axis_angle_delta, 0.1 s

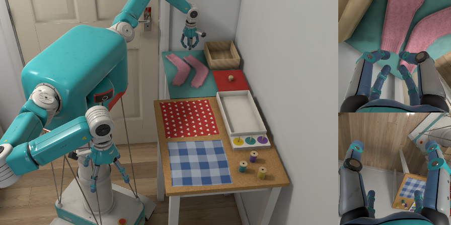R 363 -386 330, 0 0 -100, 0 100 0, 126, tips 0 -73 123, 72 0 123, 0 72 123, -72 0 123. L 196 744 96, -1 1 -100, 51 -86 -1, 26, tips 0 20 123, 20 0 123, 0 -20 123, -20 0 123. Base. Camera 837 -1021 1282, -29 68 -67, 91 41 3

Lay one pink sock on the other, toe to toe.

right position: 0.0 0.0 0.0; thumb: 0.0 0.0 0.0; index: 0.0 0.0 0.0; middle: 0.0 0.0 0.0; ring: 0.0 0.0 0.0
left position: -1.0 1.8 -0.5; rotation: 0.00 0.03 1.00 1.0; gripper: 2.7; thumb: 0.0 0.1 0.0; index: 0.0 0.0 0.0; middle: 0.0 0.0 0.0; ring: 0.0 0.0 0.0
base: 0.0 0.0 0.0
